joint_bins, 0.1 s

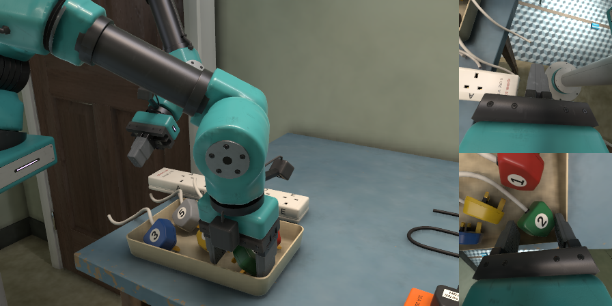R joints -4 64 57 -9 60 -69, 803 -194 38, 0 22 -98, 98 -21 -5, 63. L joints -4 45 109 51 47 42, 503 59 64, -14 -81 -57, -98 17 0, 0. Camera 953 -710 390, -29 89 -34, 95 30 -1

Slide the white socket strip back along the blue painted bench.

127 126 128 128 131 128 172 129 131 127 129 127 126 0
